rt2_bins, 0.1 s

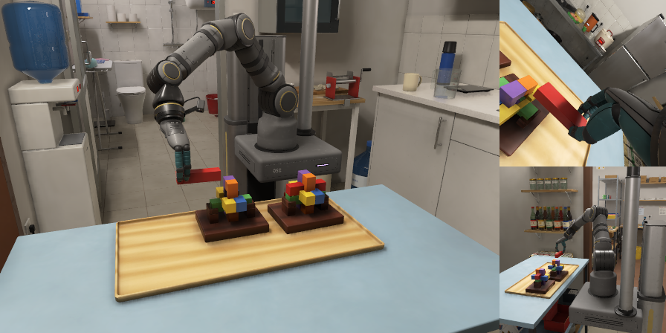R 426 -366 972, 0 0 -100, 100 -1 0, 19, tips 13 22 104, 18 53 105, 3 53 106. Base. Camera 1185 -461 1274, -89 29 -35, 31 95 0

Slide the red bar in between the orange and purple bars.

0 127 128 120 128 128 129 242 128 128 128 128 128 128 128 128 128 128 128 128
